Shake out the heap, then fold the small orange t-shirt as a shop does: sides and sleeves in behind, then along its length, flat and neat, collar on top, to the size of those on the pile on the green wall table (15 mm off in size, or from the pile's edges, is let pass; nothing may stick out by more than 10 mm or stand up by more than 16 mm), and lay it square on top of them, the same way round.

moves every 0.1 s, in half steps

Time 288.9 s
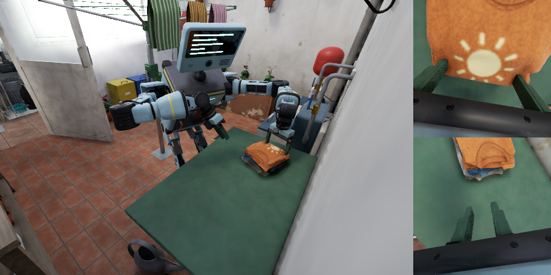C533 R527620432558580487541457420030e425583411 L598645447499600500441499581110e614588522

R520516515478472493500
R519516516480472493500
R519516516480472493500 L500504500
R519516516478472493500
R519516518478474493500
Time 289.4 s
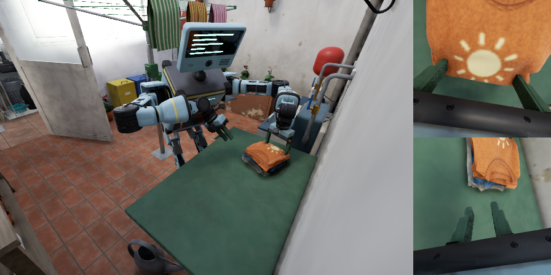C533 R532625436566574487557440444030e427586410 L598645447499600500441499581110e615588522

R519516516478474493500
R519516516480474495500
R519516516480472495500e510506499
R519516516480472495500e510506499
R517516516480474495500e510506499
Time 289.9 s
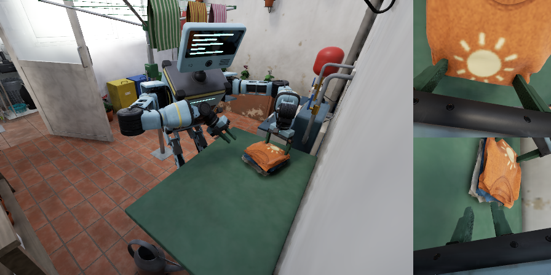C533 R537629440573568490564428472030e430588410 L598645447499600500441499581110e615588522

R516516514480476495500
R516514514480476495500
R516514514482476494500
R516514514482476494500
R514514515482478494500
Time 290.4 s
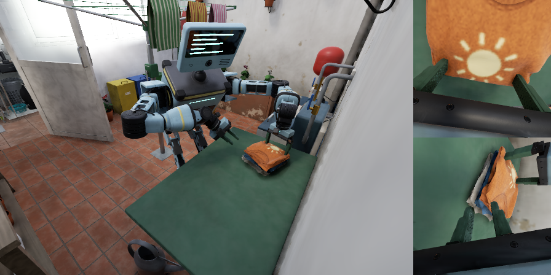C533 R542633444577563496563423501030e433591410 L598645447499600500441499581110e614588522

R514512513484480496500
R514512513484480496500
R513512511484480496500
R511512512486482495500
R511510510489484497500
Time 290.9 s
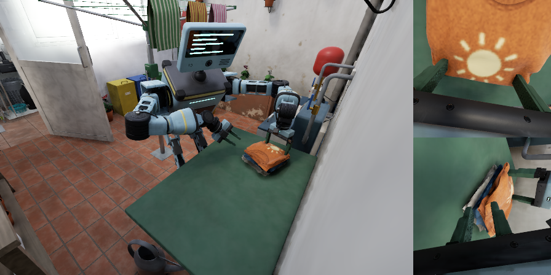C533 R545636448580560501558422523030e436592410 L598645447499600500441499581110e614588522

R509510510489484497500
R508508508489486497500e506492500
R508508508489488499500
R505504505494492500500
hold
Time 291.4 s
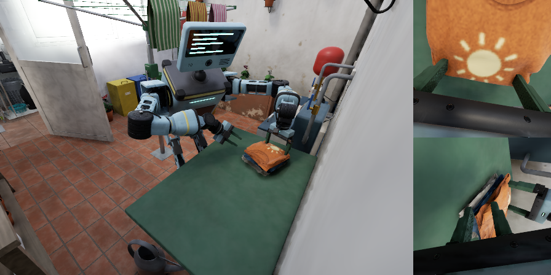C533 R547638450581558505553423537030e438591410 L598645447499600500441499581110e614588522

hold
hold
R522490505502498501495
R545482507505494503489
R561480505505490505500
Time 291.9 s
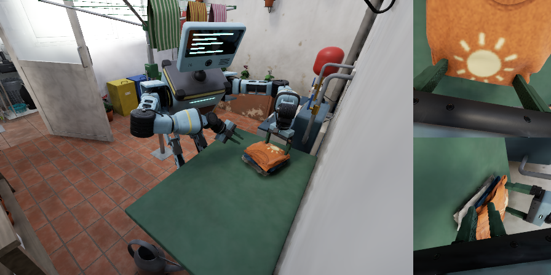C533 R550637451581559507552423537019e442589410 L598645447499600500441499581110e614588522

R568484499504490507495
R576490499504488509500
R581498502507488511496
R577504503508488508500
R566512506508490506500
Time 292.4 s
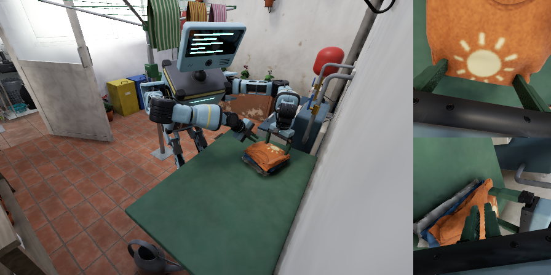C533 R570634451574564519554425538010e461579417 L598645447499600500441499581110e614588522

R547518506505494505500
R531522507502496501500
R513522501
R500520498
R494512493500500500500
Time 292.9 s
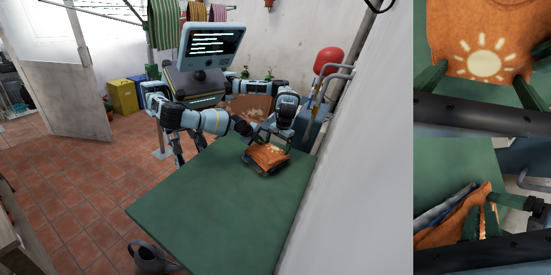C533 R579640452572565525554425538010e468585419 L598645447499600500441499581110e614588522

R489508490
R484504487
R480504485
R477504481
R477504481
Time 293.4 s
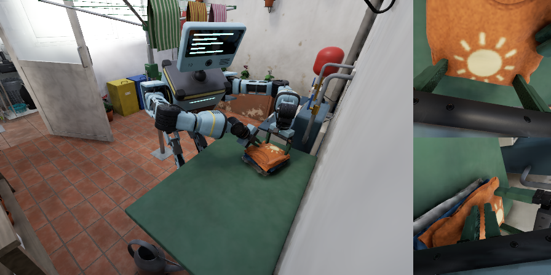C533 R574641449572565525554425539009e463587416 L598645447499600500441499581110e614588522

R485502489
hold
hold
hold
hold
R489502490500500502500
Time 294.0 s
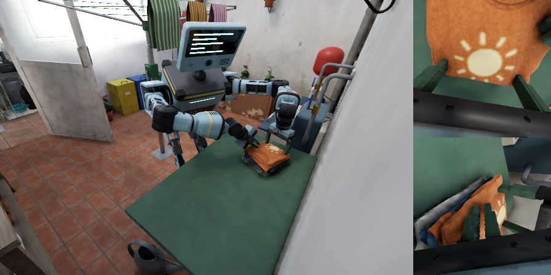C533 R572641447572565525554425539009e461587415 L598645447499600500441499581110e614588522

R479504481
R473506476
R474506480
R474506480e475502492
R477506481e478500493
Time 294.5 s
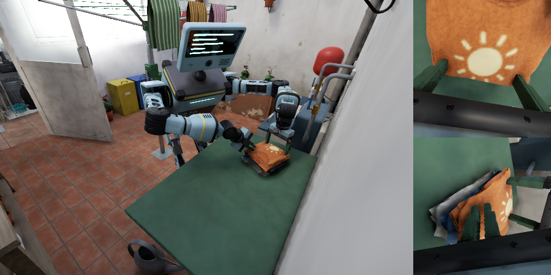C533 R565642442572565525554425538009e454588413 L598645447499600500441499581110e614588522

R484506487e484500496
hold
hold
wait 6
R500498500
R500490500499500502505
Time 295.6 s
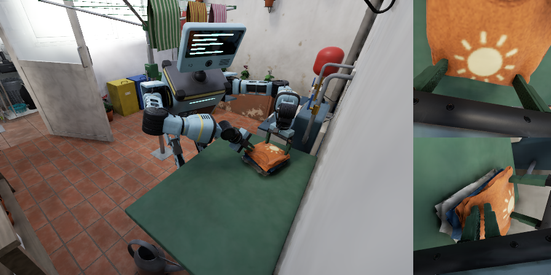C533 R564642441571565525554425538009e452588412 L598645447499600500441499581110e615588522

R492478502498502499500
R485468504499506494511
R468470502498510490500
R453478504497510488516
R444490508499510488500
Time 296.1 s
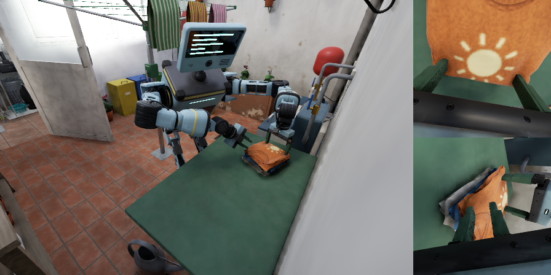C533 R557635442577561519552423537026e444581412 L598645447499600500441499581110e615588522

R443500511501510487504
R451508509501508489500
R462510506501506489500
R480508503500504494500
hold
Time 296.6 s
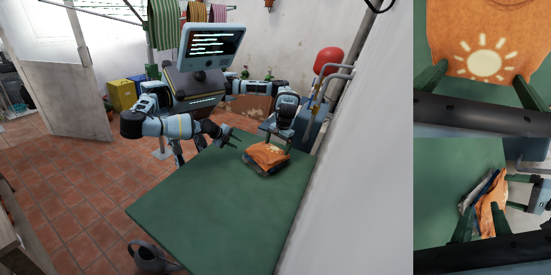C533 R546636444583554513547418533030e430591410 L598645447499600500441499581110e615588522

R500500500
hold
R500500500500502500500
R502502501502508500500
R507504502504514499500
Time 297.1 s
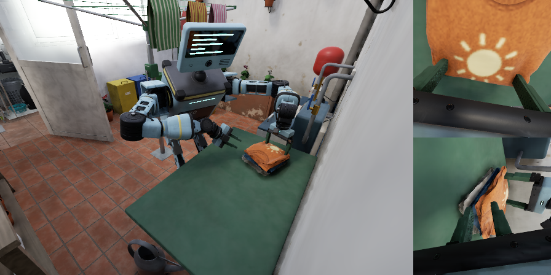C533 R546637444584554511549418530030e430593409 L598645447499600500441499581110e615588522

R509504502505520497500
R509504502505526497497e515544500
R509504502505530497500
R509506502505530497500
R511508501507532496500
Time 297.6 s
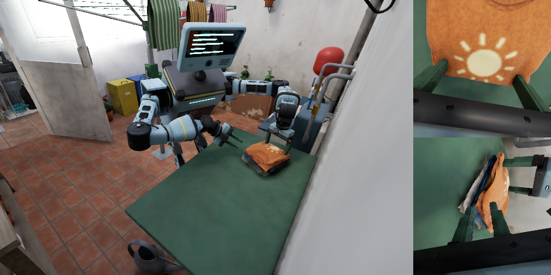C533 R548638444586551492552415513027e435605410 L598645447499600500441499581110e615588522

R511508501507534496500
R513510501507536496500e546538509
R512512499507536496500e551534512
R512512499507536496497e551534514
R510512499507536496500e552534518
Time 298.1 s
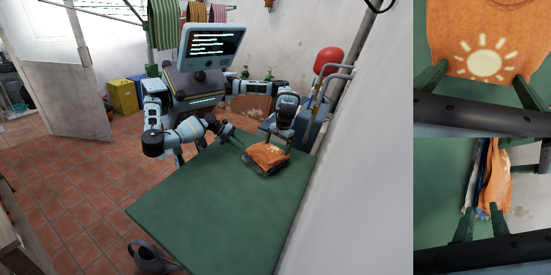C533 R551641444581549468549413490024e447615413 L598645447499600500441499581110e615588522

R510512499507534496500e552524518
R510514499505532497500e554490511
R510514499506530499500e556474510
R510510498506526499500e549478512
R506512499506522499500e538492513
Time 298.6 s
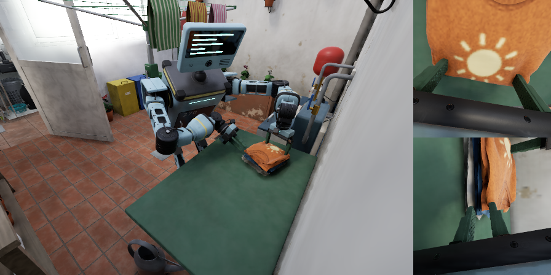C533 R553644444571550450541413472024e461615416 L598645447499600500441499581110e615588522

R506510499503520497500e532500512
hold
hold
hold
R505502495500500502497
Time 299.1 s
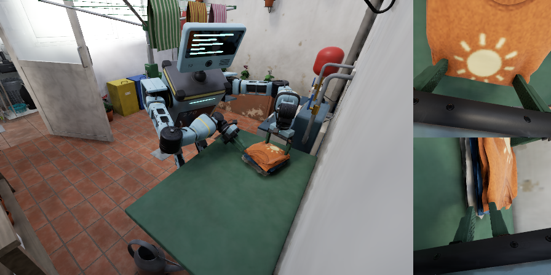C533 R554645444568550445539413469022e465615418 L598645447499600500441499581110e615588522

R510504491
R512504491
R510502491
R511500493
R509500494
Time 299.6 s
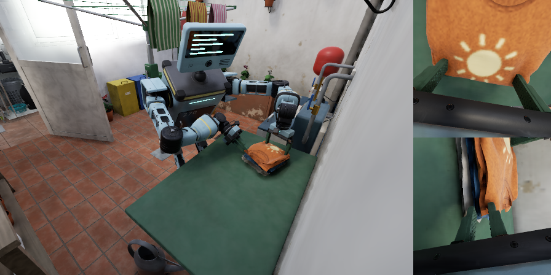C533 R557645441567550446539414469021e465614418 L598645447499600500441499581110e615588522

R503500495500500500497
R500500498
R500500500
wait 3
R502502500500502500496
R502502500502502500492
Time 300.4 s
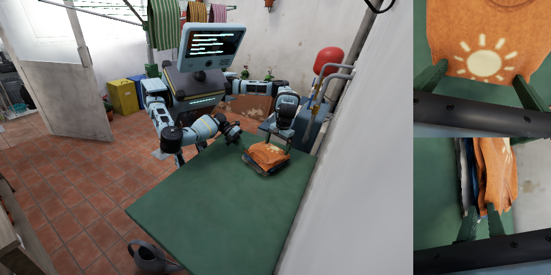C533 R557646441567550445539413468018e465615418 L598645447499600500441499581110e615588522

hold
R500502498500500500495
R500504498500500500495
R498504500
hold
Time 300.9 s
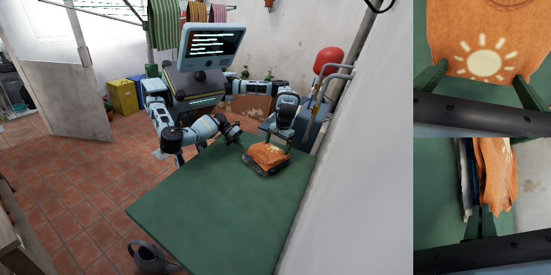C533 R557646441567550445538414468003e465615418 L598645447499600500441500581110e615588522

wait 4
R500500500
R500498500
R498496500
R498496499
R497496497
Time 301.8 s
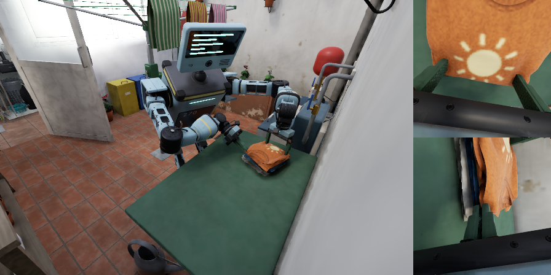C533 R557645441567550445539414468003e465615418 L598645447499600500441499581110e615588522

R497498497
R497500497
R495500497
R495500497
R495500497
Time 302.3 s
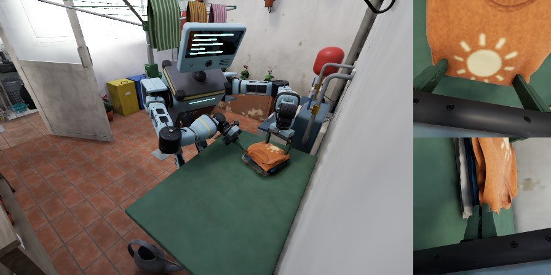C533 R555645440567550445539414468003e464614417 L598645447499600500441499581110e615588522

R497500497
R497502495
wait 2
R500500500
hold
R500500500
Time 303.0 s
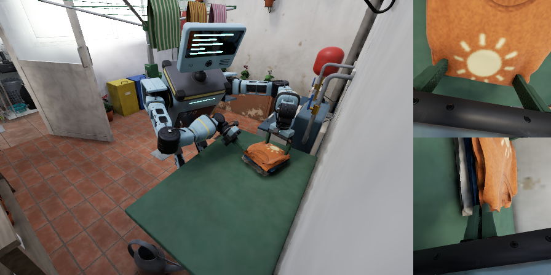C533 R555645439567550445539414468003e463614417 L598645447499600500441499581110e615588522

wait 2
R500500498
R497500497
R497500497
R497500497
R497500497
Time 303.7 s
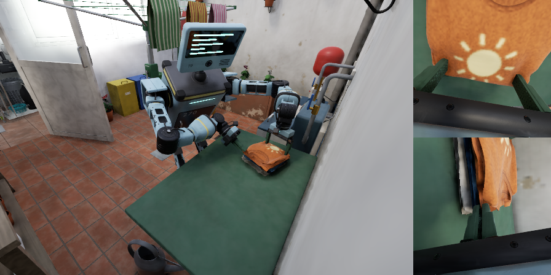C533 R554645439567550445539414468003e462614417 L598645447499600500441499581110e615588522

R497500497
R497502497
hold
hold
R500500500
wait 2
R502498500498498500507 L500504500500500498500
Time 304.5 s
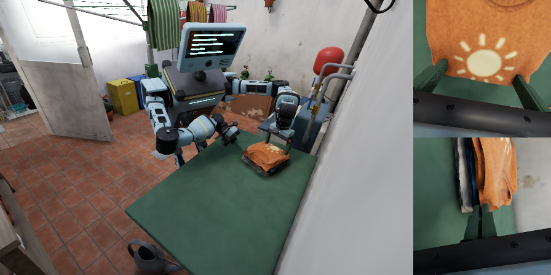C533 R553645438567550445539414468003e461614416 L598645447499600500441499580110e615588522

R504498499498498500512 L502502500
R501498498
hold
R495500503 L500496500
R490500509500500500503 L500486500
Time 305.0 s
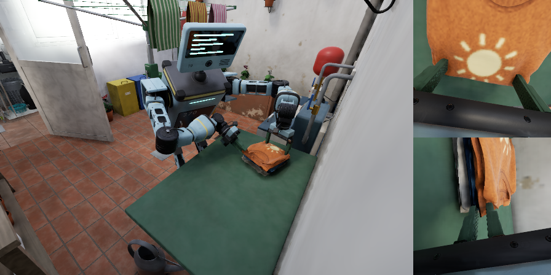C533 R553645438567550445539413469015e461614416 L598644447500600500441500581110e615588522

R483496515 L498474499
R478494518500498500500 L493466496
R482492517498492500500 L485464489
R486492512497486503500 L477468483
R490492511495480503500 L467476477
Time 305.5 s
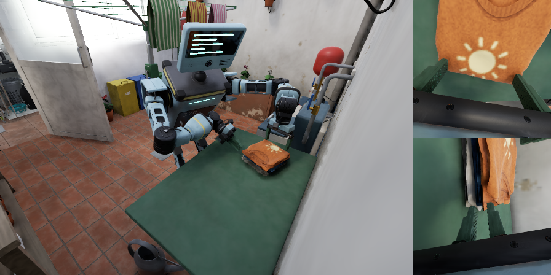C533 R549643442570550449541413472018e458613415 L595636445500600500441500580110e613584519

R488490511493476504500 L460484473
R487488514493472504500e465470486 L457490468
R487488514493470504500 L454496466
R488490511491470504500 L454502466
R488490511491468506500 L457506468
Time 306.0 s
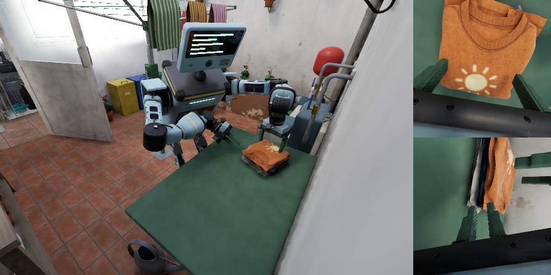C533 R546640446579549464549414490018e449606411 L584634436500600500441500581110e606583510

R489490513491466506500 L462512473
R488490511491466506500 L465516478
R490492511491466506500 L475522482
R490494509491466504500 L482522486
R491496506493468504500e467460498 L487522491
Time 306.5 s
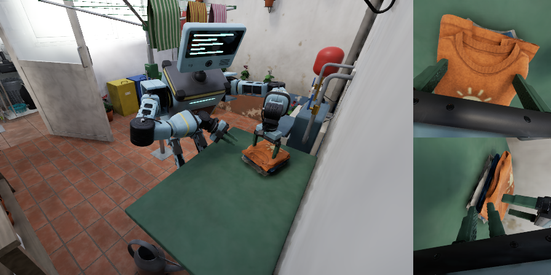C533 R543638449584552486554417514018e437599409 L576639430500600500441500580110e601585503

R493496506493470506500e471458499 L492520494e496502491
R495496503493472506500e475462500 L497518497
R495496503493474504503 L500516498
R495498503495478503500 L500516500
R498498500495482503500 L500508500
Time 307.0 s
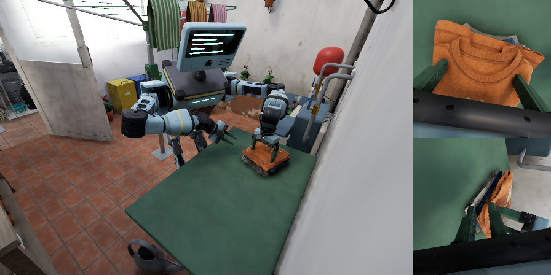C533 R541637450584555504551420532021e432589410 L575643429500600500441500581110e601587502

R500500498497490503500
R500500500 L500502500
hold
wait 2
L500502500
L500504500
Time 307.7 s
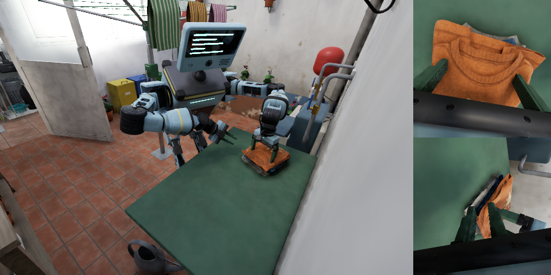C533 R541637450583556506550421536021e432586410 L575644429500600500441500580110e601587502

hold
L500504500
L498504499
L495502497
L495502497
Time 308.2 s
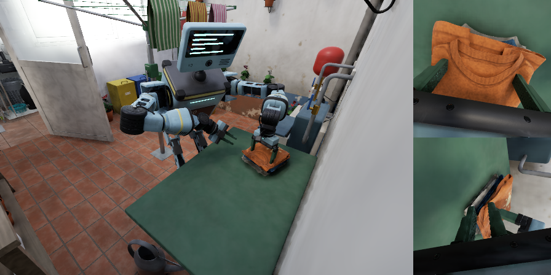C533 R541637450583556506550421536021e432586410 L574645429500600500441500581110e601587501

L495500497
L495500497
L495500495
L495502495
L495502497
